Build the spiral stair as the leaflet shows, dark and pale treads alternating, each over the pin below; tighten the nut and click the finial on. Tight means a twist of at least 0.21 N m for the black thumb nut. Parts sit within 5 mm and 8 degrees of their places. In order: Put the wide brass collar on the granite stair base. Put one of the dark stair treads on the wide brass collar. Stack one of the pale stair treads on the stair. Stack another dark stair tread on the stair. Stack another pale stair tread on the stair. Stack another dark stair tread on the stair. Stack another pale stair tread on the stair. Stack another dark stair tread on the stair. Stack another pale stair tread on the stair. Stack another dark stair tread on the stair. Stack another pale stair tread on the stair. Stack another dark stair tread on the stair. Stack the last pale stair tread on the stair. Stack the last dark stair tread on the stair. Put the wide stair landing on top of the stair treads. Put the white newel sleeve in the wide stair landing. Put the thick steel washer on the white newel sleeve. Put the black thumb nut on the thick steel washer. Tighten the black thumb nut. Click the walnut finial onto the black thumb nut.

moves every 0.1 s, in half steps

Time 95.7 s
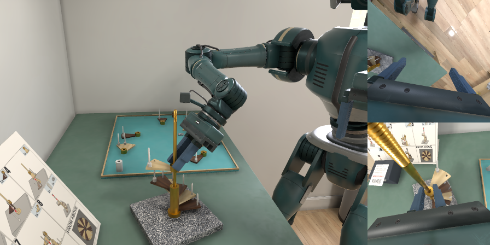C522 R497587392439574471458500591022e514538480 L590556361499600500564500423110e653524327

R497524500
R498524499500500500500e501502496
R497532500e501506498
R497536500
R499536502
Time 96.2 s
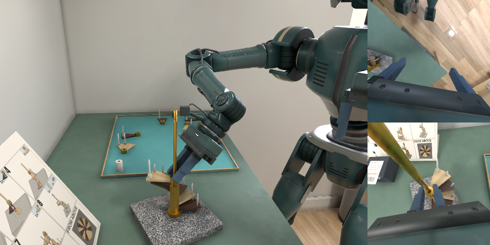C522 R497596392439574471458501591022e514541479 L591556361499600500564500423110e653523327

R499526502
R499514502
hold
hold
R497504500500500500515
R497504500500500500513
